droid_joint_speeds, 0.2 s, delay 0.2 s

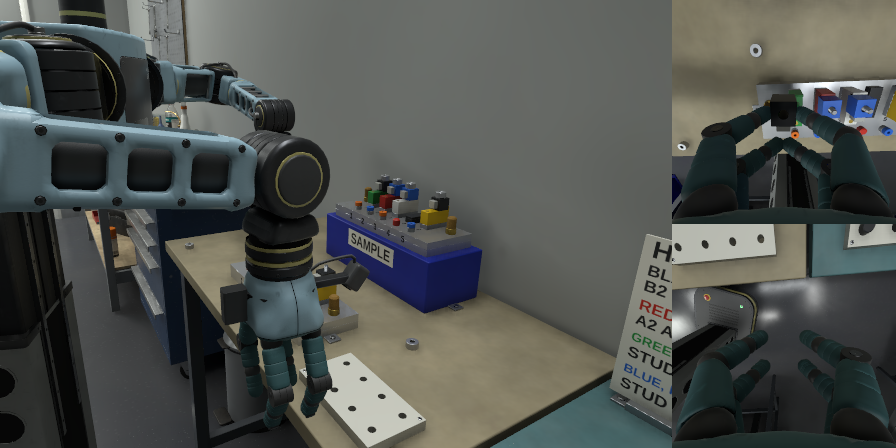R joints 92 108 -104 133 -99 81 -81, 297 -404 991, 0 0 -100, 28 -96 0, 32, tips 19 -24 131, 19 24 131, -19 24 131, -19 -24 131. L joints 92 63 -104 134 -99 81 -1, 343 195 992, 1 1 -100, 29 -96 -1, 21, tips 19 18 131, 19 -19 131, -19 -7 127, -19 6 127. Torso joints 781. Base. Camera 264 -788 1288, 20 93 -30, 98 -21 2

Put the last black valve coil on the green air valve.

[0.00, 0.00, 0.00, 0.00, 0.00, 0.00, 0.00, 0.72, 0.000, 0.000, 0.000, 0.000, 0.000, 0.000, 0.000, 0.000, 0.000, 0.000, 0.000, 0.000, -0.01, -0.02, 0.00, -0.01, 0.01, 0.00, 0.01, 0.95, 0.000, 0.000, 0.000, 0.000, 0.000, 0.000, 0.000, 0.000, 0.000, 0.000, 0.000, 0.000, 0.000, 0.000, 0.000, 0.00]
